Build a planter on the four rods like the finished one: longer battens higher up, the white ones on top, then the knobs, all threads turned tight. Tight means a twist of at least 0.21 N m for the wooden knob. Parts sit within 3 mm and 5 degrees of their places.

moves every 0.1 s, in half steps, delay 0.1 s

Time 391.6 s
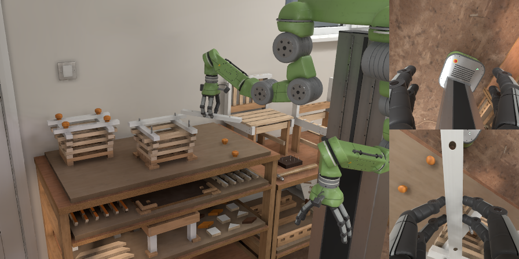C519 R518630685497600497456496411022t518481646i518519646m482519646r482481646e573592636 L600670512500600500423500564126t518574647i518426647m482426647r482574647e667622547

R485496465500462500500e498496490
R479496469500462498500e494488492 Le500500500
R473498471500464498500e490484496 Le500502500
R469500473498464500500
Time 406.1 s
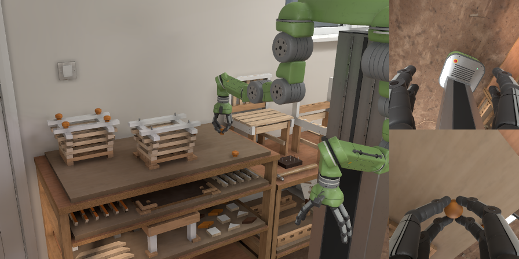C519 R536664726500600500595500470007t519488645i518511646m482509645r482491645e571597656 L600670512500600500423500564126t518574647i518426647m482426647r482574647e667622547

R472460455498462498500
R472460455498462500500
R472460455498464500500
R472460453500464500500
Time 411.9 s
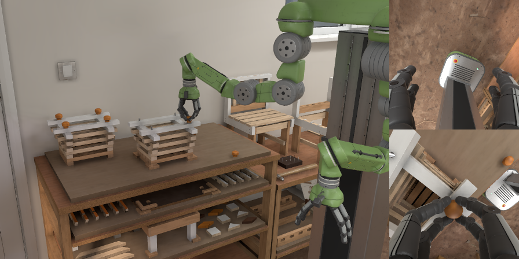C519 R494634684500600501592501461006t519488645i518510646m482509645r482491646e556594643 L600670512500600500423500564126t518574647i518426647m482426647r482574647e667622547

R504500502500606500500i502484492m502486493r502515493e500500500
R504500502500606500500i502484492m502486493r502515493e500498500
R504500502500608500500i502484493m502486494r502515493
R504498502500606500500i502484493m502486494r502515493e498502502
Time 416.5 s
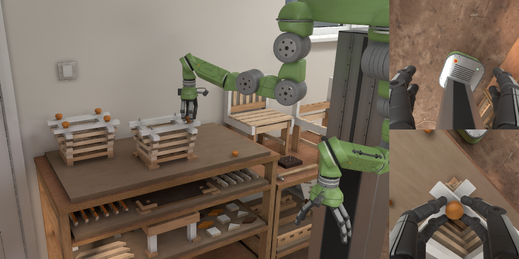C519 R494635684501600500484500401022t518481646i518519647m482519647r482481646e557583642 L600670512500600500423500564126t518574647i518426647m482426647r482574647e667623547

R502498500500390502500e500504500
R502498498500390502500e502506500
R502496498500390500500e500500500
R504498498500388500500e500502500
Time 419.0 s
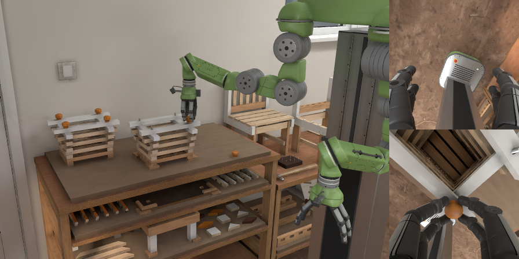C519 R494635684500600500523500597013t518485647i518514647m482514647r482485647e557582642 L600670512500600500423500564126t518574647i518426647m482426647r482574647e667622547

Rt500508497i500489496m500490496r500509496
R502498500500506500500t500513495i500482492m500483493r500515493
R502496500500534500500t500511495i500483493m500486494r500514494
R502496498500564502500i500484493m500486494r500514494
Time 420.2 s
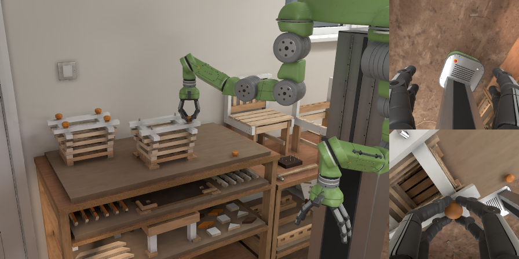C519 R494635684500600500599500489005t519489645i518510646m482508645r482489646e556591642 L600670512500600500423500564126t518574647i518426647m482426647r482574647e667622547

R502496500500610500500
R502496500500610500500e496508504
R502496500500610500500e498500502
R504496500500610500500e498498502
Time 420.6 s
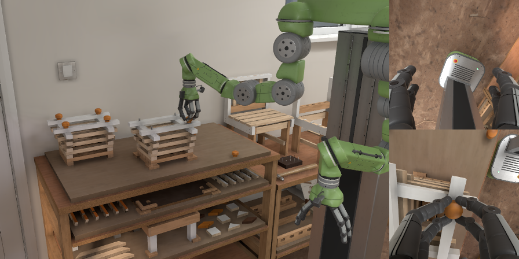C519 R494635684500600500568500427005t519490645i518510646m482508645r482489645e556594643 L600670512500600500423500564126t518574647i518426647m482426647r482574647e667622547

R504496500500610500500e498498502
R504496500500608500500e498498502
R504496500500608500500e498498502
R504496500500610500500e500498502
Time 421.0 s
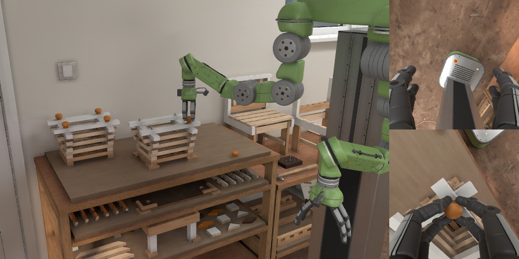C519 R494635684500600500483500402005t519490645i518510646m482508645r482489645e555594643 L600670512500600500423500564126t518574647i518426647m482426647r482574647e667623547

R506496500500610500500e500498500
R506496500500610500500e500498502
R506496500500610500500e500498502
R506496500500610500500e500498502
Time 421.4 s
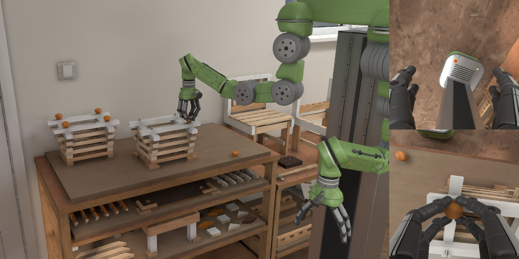C519 R494635684500600500416500445005t519490645i518510646m482508645r482489645e555594643 L600670512500600500423500564126t518574647i518426647m482426647r482574647e667623548

R506496498500610500500e500498500
R506496498500610500500
R506496498500610500500e500504502
R506496498500610500500e502498500
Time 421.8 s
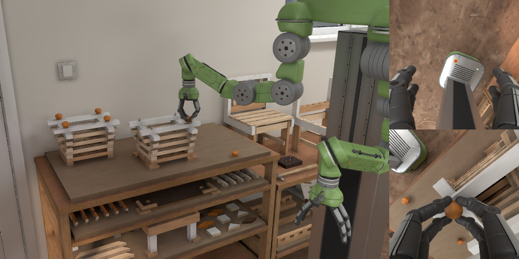C519 R494635684500600500403500524005t519490645i518510646m482508645r482489645e555595643 L600670512500600500423500564126t518574647i518426647m482426647r482574647e667622548

R504496498500610500500
R504496498500608500500e496512502
R504496498500598502500
R504496498500582502500
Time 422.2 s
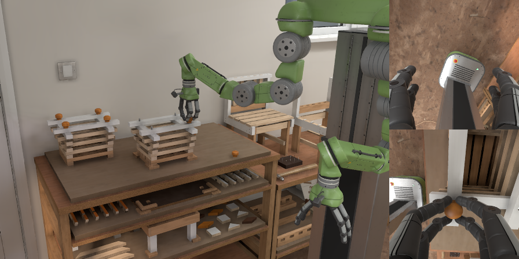C519 R494635685500600500451500587005t519490645i518510646m482508645r482489645e555596643 L600670512500600500423500564126t518574647i518426647m482426647r482574647e667622548

R504496498500550500500
hold
Rt499505497i500489495m500491496r500509496
hold
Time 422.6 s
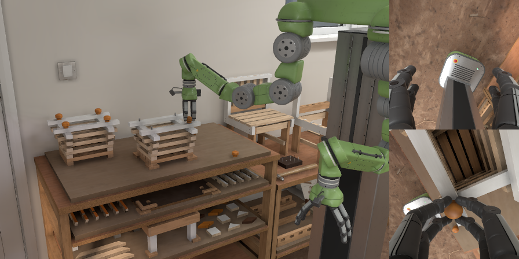C519 R494635685500600500489500599005t519490645i518510646m482508645r482489645e554598644 L600670512500600500423500564126t518574647i518426647m482426647r482574647e667622548

hold
Rt499502499i500493497m500496498r500505498
Rt499496501i500502500m500504501r500498500
R504496498500498500500t499493502i500508501m500510502r500493501
R504496498500492500500t499492502i500508501m500510502r500493501
R502498498500466500500t499493501i500508500m500510501r500493501
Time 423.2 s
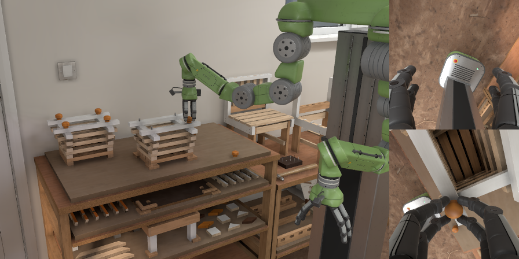C519 R494635684500600500487500599015t519484646i518515646m482514646r482485646e554598644 L600670512500600500423500564126t518574647i518426647m482426647r482574647e667622548

R502500500500436500500t500497500i500504500m500504500r500497500
R502500500500412500500i500501500m500501500r500499500e506480496 Le500502500
R502498500500398500500t500501500
R502496498500392500500t500501500i500499500m500499500
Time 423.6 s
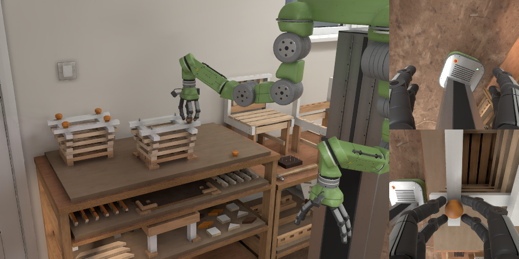C519 R494635685500600500439500580024t518480647i518520647m482520647r482480647e555596643 L600670512500600500423500564126t518574647i518426647m482426647r482574647e667623547

R504498498500390500500
R502498498500390500500
R502498498498390500500
R502498498498392500500
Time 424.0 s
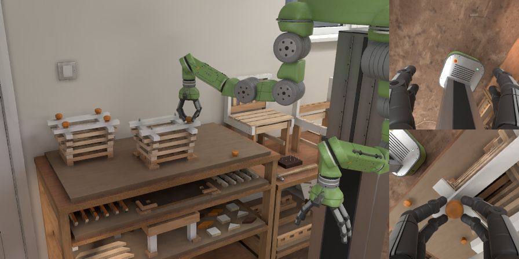C519 R494635684500600500400500510023t518481647i518519647m482519647r482480647e556592643 L600670512500600500423500564126t518574647i518426647m482426647r482574647e667623547

R502498500500392500500e506474496 Le500502500
R502496500500390502500
R504496498500390502500
R504498498500392500500
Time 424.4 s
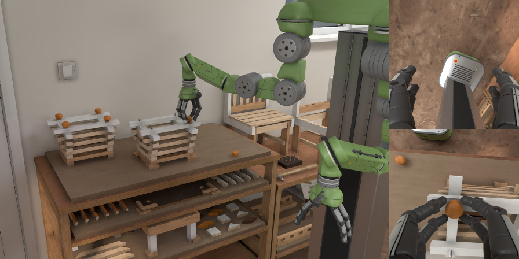C519 R494635684500600500425500434023t518481647i518519647m482519647r482480647e557587642 L600670512500600500423500564126t518574647i518426647m482426647r482574647e667623547

R502498500500392500500
R502498500500390500500
R502498498500390500500e502496498
R502498498500392500500
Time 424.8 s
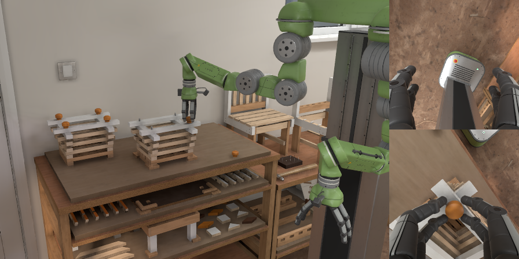C519 R494635684500600500487500401023t518481647i518519647m482519647r482480647e557583642 L600670512500600500423500564126t518574647i518426647m482426647r482574647e667623547

R502498500500392500500e500504500
R502496500500390502500 Le500496500
R502498498500390502500e502502498
R502498498500392500500e500508500 Le500494500
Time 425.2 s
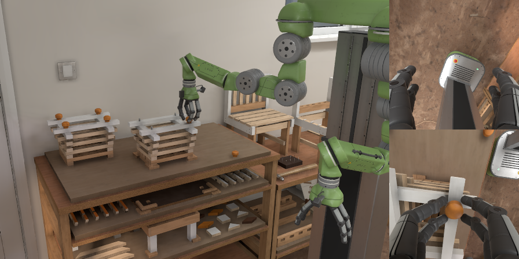C519 R494634684500600500571500429023t518481647i518519647m482519647r482480647e557583642 L600670512500600500423500564126t518574647i518426647m482426647r482574647e666623547

R504500498500392500500
R502496500500390502500e502502500
R504498500500390500500
R502498498500390500500e500500500
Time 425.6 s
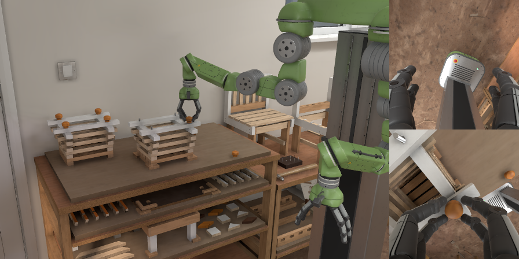C519 R494635684500600500600500503023t518481647i518519647m482519647r482480647e558583642 L600670512500600500423500564126t518574647i518426647m482426647r482574647e666623547

R502496498500390500500e500504500 Le500496500
R502498498500390500500
R502498500500392502500e502498500
R502498500500402502500
